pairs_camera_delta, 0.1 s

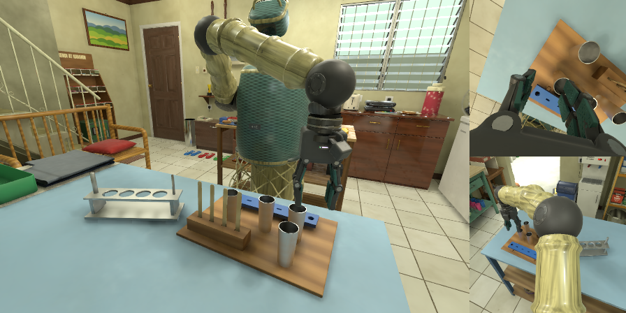R 172 85 491, -1 95 32, -98 -7 18, 54. Camera 363, 1 -95 -32

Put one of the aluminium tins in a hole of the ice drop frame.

position x=+0 y=+0 z=+0 rotation rx=+0.1 ry=+0.0 rz=+0.0
